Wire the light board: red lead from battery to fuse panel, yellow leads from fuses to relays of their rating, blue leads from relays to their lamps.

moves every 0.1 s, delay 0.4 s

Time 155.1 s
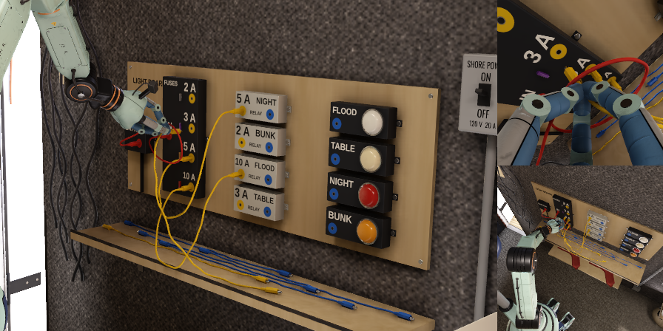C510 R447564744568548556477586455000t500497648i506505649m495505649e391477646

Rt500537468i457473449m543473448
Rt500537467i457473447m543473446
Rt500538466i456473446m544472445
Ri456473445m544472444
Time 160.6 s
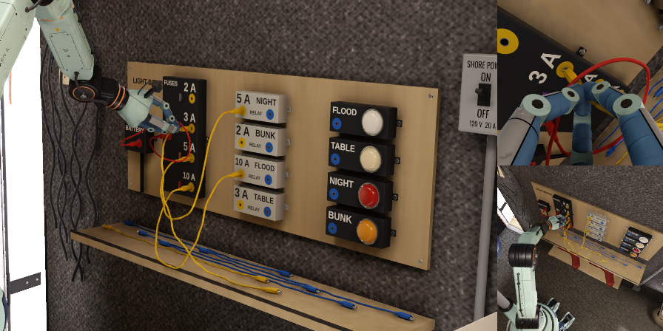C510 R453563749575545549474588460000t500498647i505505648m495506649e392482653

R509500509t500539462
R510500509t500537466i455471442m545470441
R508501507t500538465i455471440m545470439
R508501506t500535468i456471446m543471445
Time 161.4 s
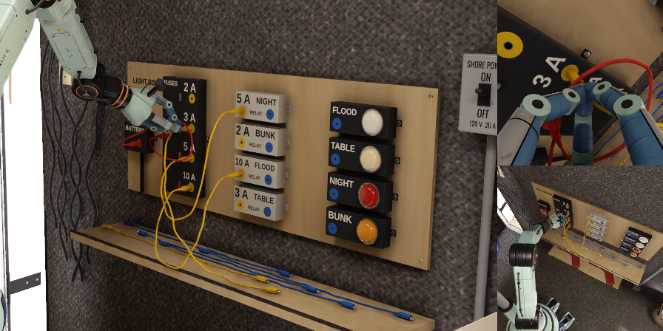C510 R454563751575545549473587459000t500500646i505507649m495507649e393483654

R498500498t500531476i462475460m538475459
Rt500532475i461475459m539475458
Ri460475458m540474457
Rt500533473i460474456m540474455
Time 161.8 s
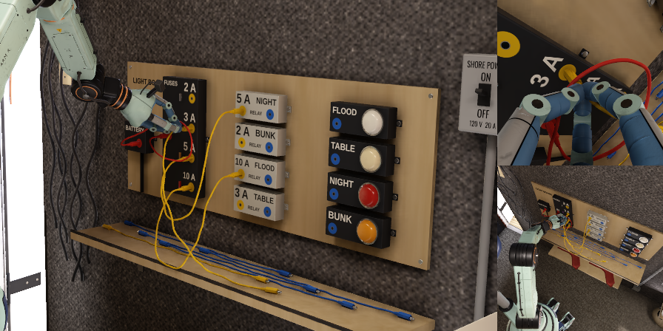C510 R454563750575545549474588460000t500498647i505506649m495506649e393482653

Rt500532474m540474456
R499500500t500523482i468479470m531479469
R500500500t500503494i489491489m511491489
R499499499t500489499i505501497m494501497
R496498497t500489500i508503498m492503498
R489496490i508505499m492504499
R482493483
R476494475500502501500i502501501m498501501
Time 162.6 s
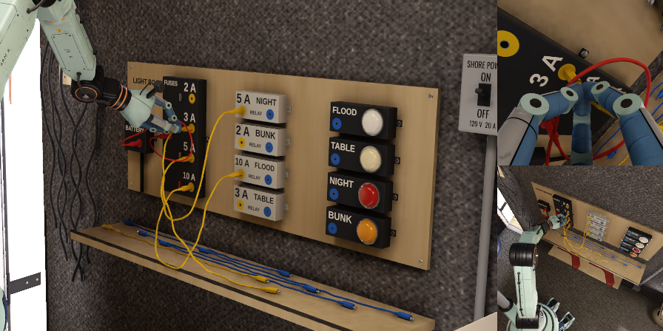C510 R454564750575545549474588460000t500496647i506505648m495505648e392482653

R474497467500505501500
R478502459501508502500i499499501
R485506453501509502500m501500500
R498513452501510503500i499500500
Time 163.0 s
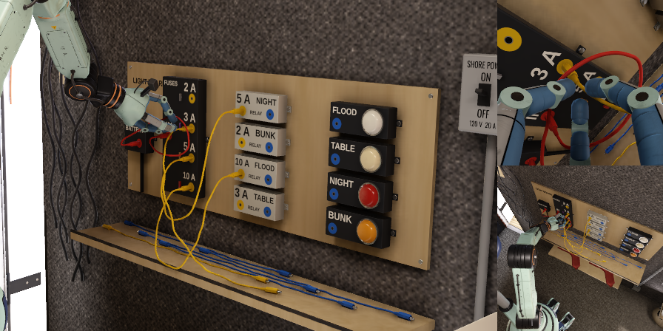C510 R450562746575545549474588460014t500486647i514508646m486508646e391480650

R508519454501511503500
R517525458501512503500
R522529462501513503500
R525532466502514503500
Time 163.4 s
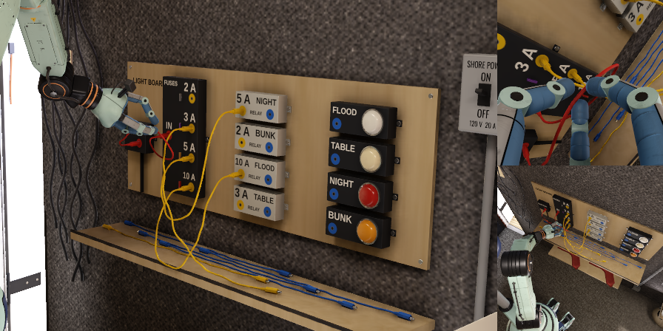C510 R441562729578546543468588464015t500485647i514507647m486508647e386474641

R527534470502514503500
R529535474502514504500
R530536476502514504500
R530536478502513503500
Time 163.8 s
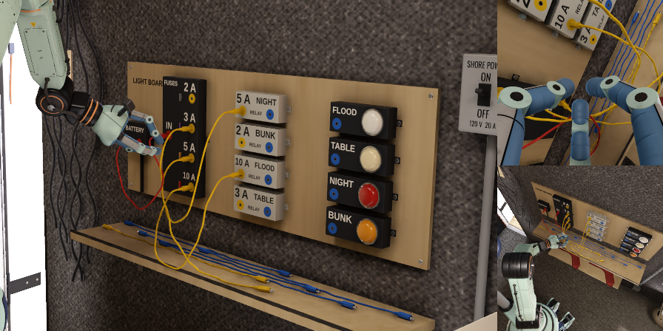C510 R447573711582548530459587472015t500485647i513508647m486508647e388474640

R530537479501513503500
R530538480501513503500
R531538482502513503500
R532538484502513503500
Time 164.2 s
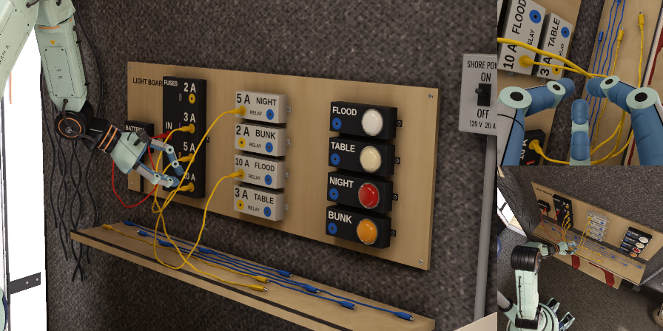C510 R460588698584552514450585485015t500485647i513508647m486508647e396480648

R531538485502512503500
R532539485502511503500
R533538486501509502500
R531534488501508502500
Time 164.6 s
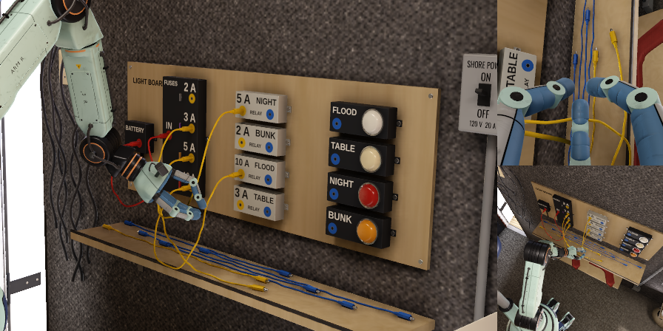C510 R473604690583556499444583497015t500485647i513508647m486508647e407491656

R528531490501506502500
R524525492501504501500
R519518494501503500500
R510509497
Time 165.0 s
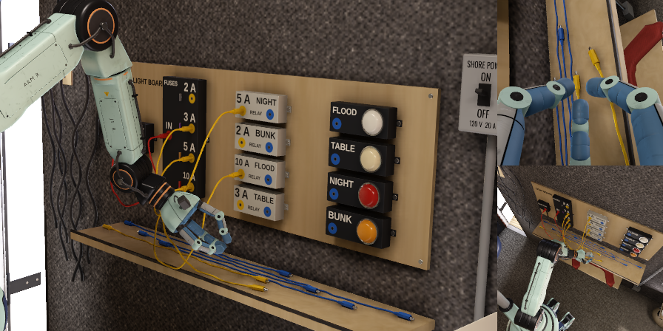C510 R488621683579559487441580508015t500485647i513508647m486508647e419505661

R503503499
R500500501500500500500
hold
hold
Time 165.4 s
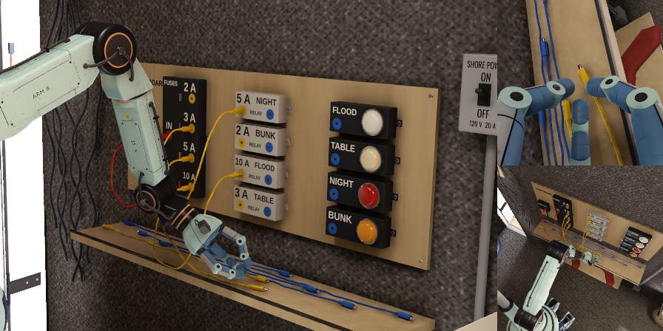C510 R498632680577561482440579514015t500485647i513508647m486508647e428516662

hold
R493500506497502504500
R487500512494504507500
R486499515493504507500
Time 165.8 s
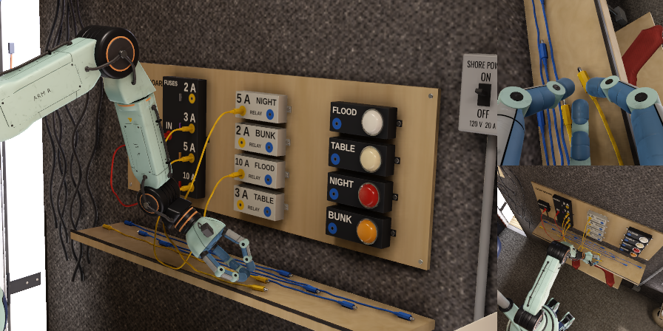C510 R499633680577561482441579514015t500485647i513508647m486508647e428517662

R487500513494503507500
R492500507496502504500
hold
hold
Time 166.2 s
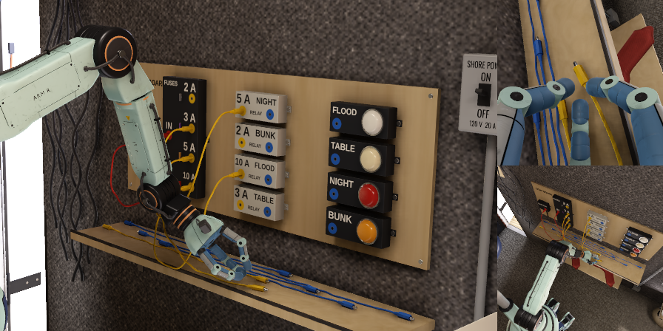C510 R496633682573564477437577513015t500485647i513508647m486508647e426517664

hold
hold
R510505497
R519511494
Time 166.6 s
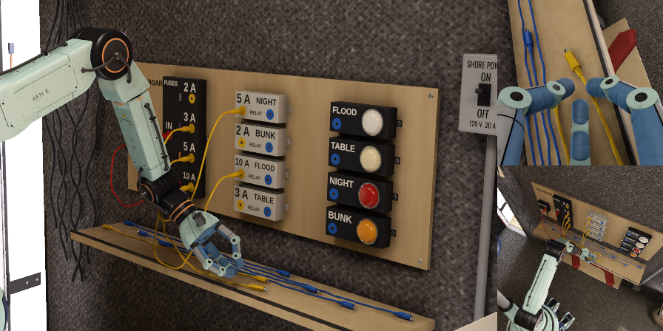C510 R492633685569566471433574510015t500485647i513508647m486508647e424518667

R517513494
R510511496
R504508498
R502506500
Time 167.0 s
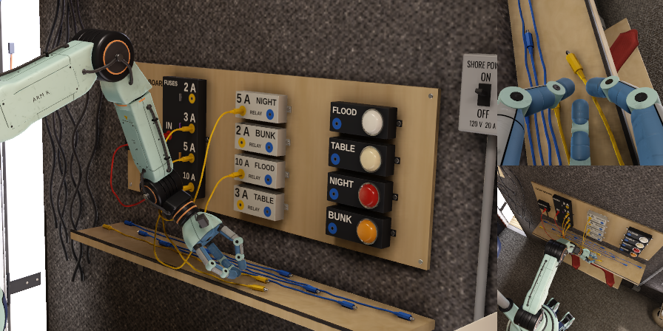C510 R495634685569566471433574510015t500485647i513508647m486508647e425519666

R501504500
hold
hold
hold
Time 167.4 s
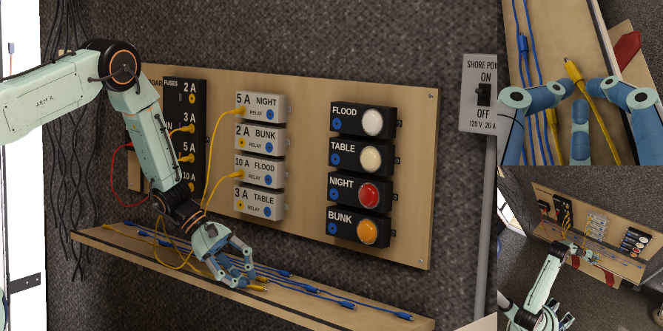C510 R499639683569566471433574510014t500485647i513508647m487508647e429523666

Rt500505500i495497500m504499501
R500502500
R500504500t500505500i495497500
R500505500t500505500i495497500m505498500
Rt500505500i495498500m505499500
Rt500506500i494499500
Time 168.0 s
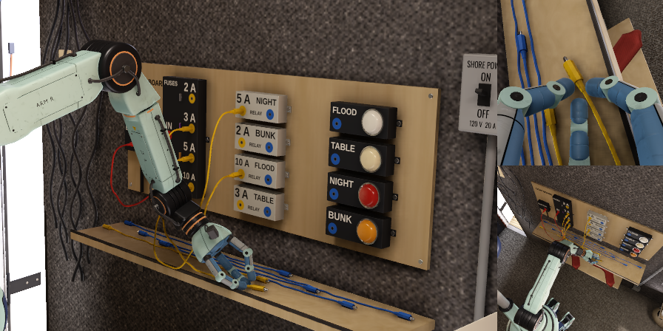C510 R500639683569566471433574510012t500486647i512507647m488506646e429524666

Rt500507499i493498499m506500500
Rt500508499i492498499m507499500
R501503499t500504498i495499498
R501503499t500508496i491497495m508499496
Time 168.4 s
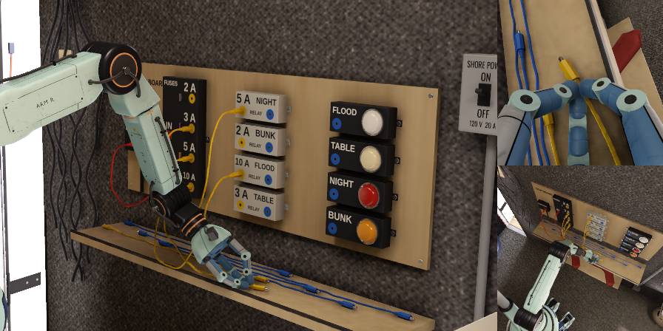C510 R499640683569566471433574510001t500491648i508503648m492501647e429525666

R501498499t500513494i486494492m512496493
R500490499m512496493
R496480502
R492475504
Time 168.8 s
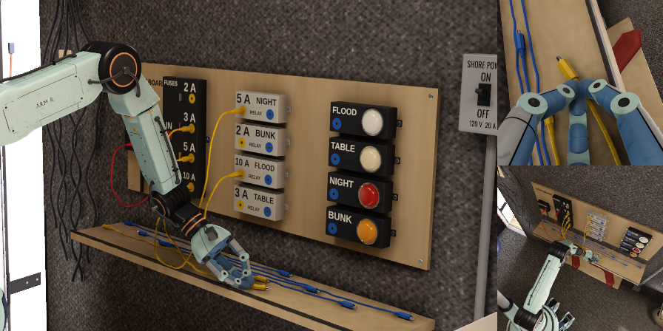C510 R499640683569566471433574510000t500492650i507502650m493501649e429525666

R494483503t500508496i488493494m511495494
Rt500507496i490494495m509496495
Rm510495495
Rt500508496i488493493m511494494
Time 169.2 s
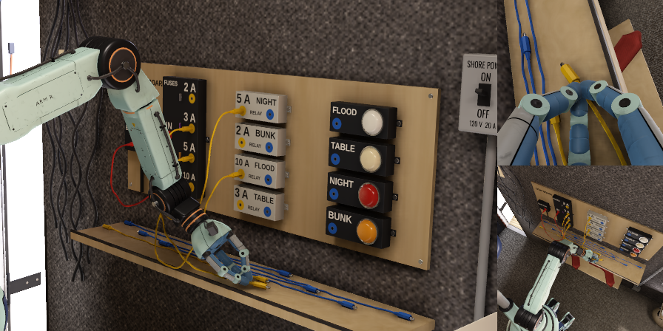C510 R499636683569566471433574510000t500496648i506503649m493503649e428521665

Rt500509496i488492493m512494494
Rt500510495i487492492m513493493
hold
hold
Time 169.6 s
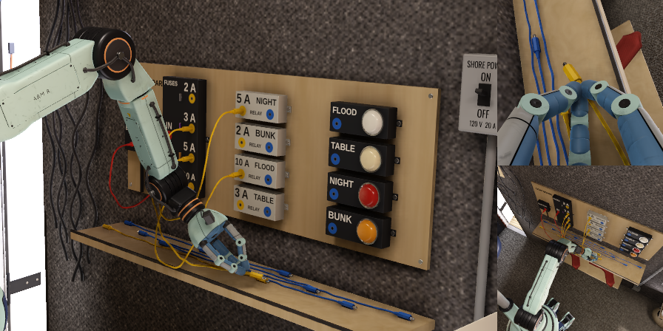C510 R497632684569566471433574510000t500495648i506504650m492504649e426518665

hold
hold
hold
hold
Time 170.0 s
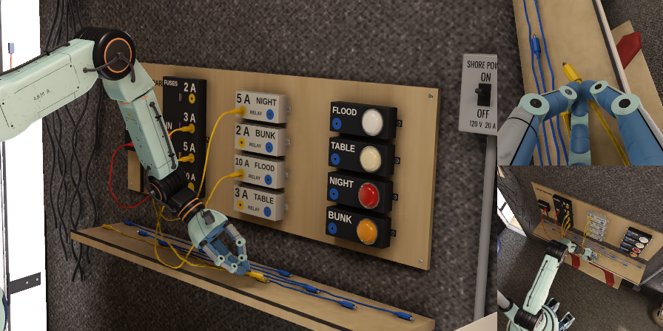C510 R497632684569566471433574510000t500495649i506504650m493504649e426518665

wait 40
R499498500501499502500
R496487502505495508500t500520488i474485481m525486482
R492476504510491514500t500533475i460476460m539478461
R490473505514488516500t500542460i452472435m547473437
R490475506516486516500t500542460i453472435
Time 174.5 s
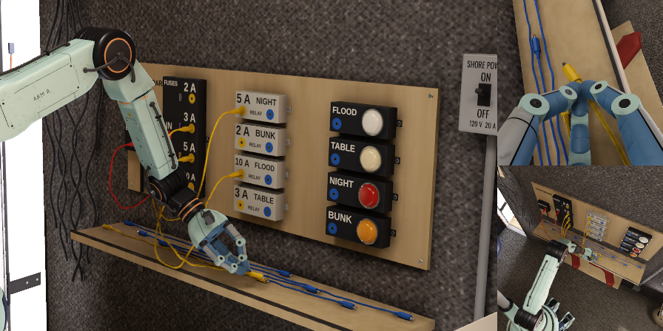C510 R497632684569566471433574510000t500495648i506504650m493504649e426518665

R490479507517484514500t500541461
R491481508518484511500
R493486507516487507500t500540462
R494489506513489504500
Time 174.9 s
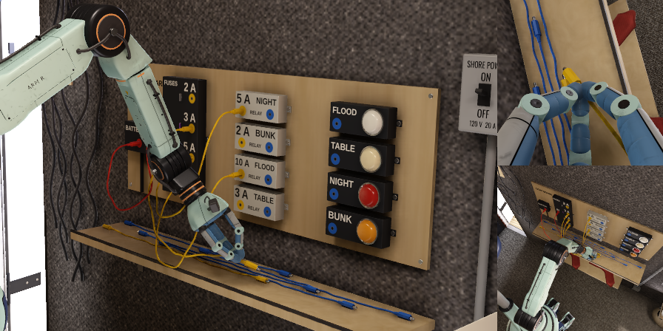C510 R494624686559580488421560510000t500497647i505505649m494504648e424504656

R492493505511490504500
R491492507514489502500
R491490510518487500500
R492488513521486496500
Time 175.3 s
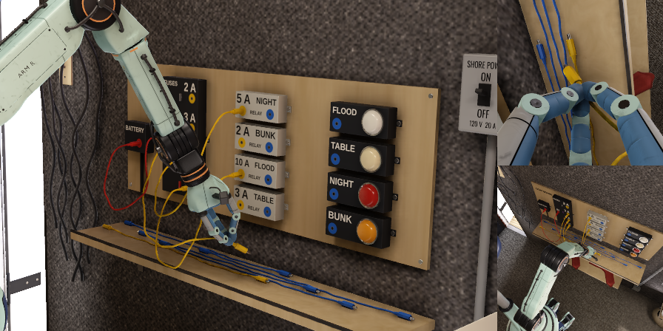C510 R490616690545587520411545504000t500498647i505505649m494504648e422493644

R491489516522486494500
R491490519522486492500
R492492522521488489500
R493495524519490488500
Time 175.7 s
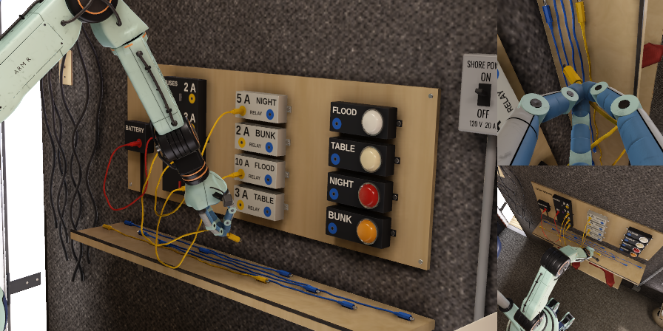C510 R486612694537582544409542497000t500498647i505505649m494504648e422490638

R496497525516492488500
R498499519511495491500
R500500509506498496500
hold
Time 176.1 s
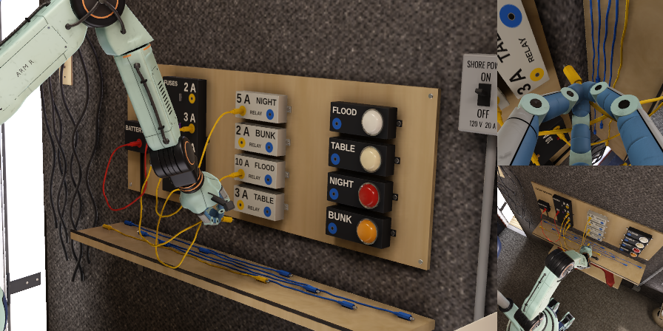C510 R482606703534559573416554495000t500498647i505505649m494504648e427493637

hold
hold
hold
hold
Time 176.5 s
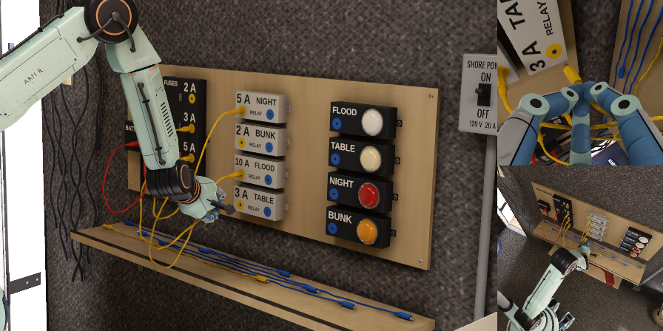C510 R481605711534541584424565499000t500498647i505505649m494504648e431499640

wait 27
R501500501
R506499505
R512498509499500500500
R511499509
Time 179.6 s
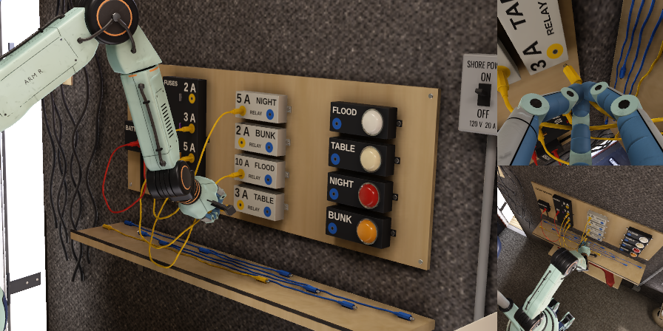C510 R481605711534541585424565499000t500498647i505505649m494504648e432500640

R508499507
R505499504
R503500503
R502500502
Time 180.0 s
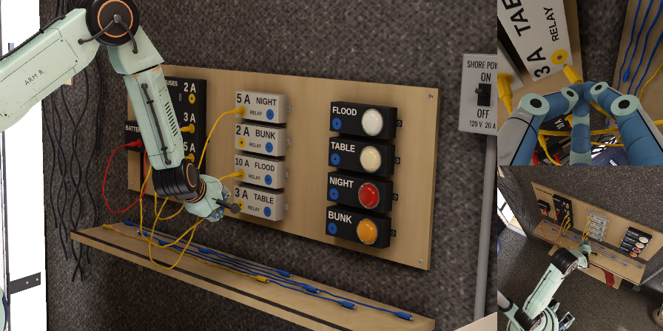C510 R484605713534542584424565498000t500498647i505505649m494504648e432500641

R502500502
hold
R501500502
hold
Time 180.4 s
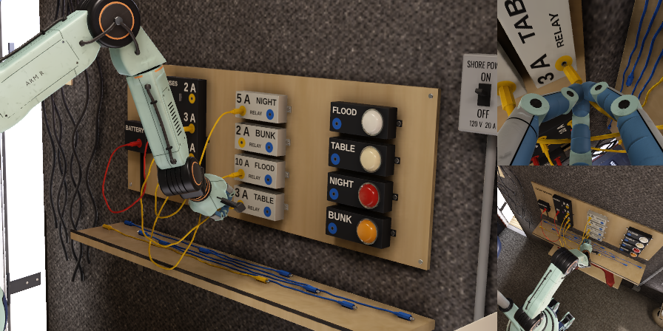C510 R486605715534542584424565498000t500498647i505505649m494504648e432501641

R501500501
hold
hold
hold
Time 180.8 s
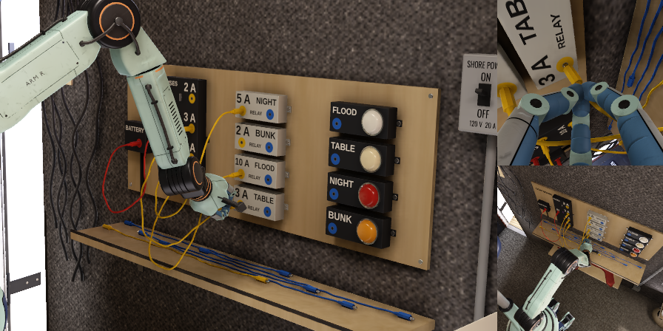C510 R487604716534542584424565498000t500498647i505505649m494504648e432501642

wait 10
R504500503
R507499506
R508499507
R509499508
R509500508501501500500
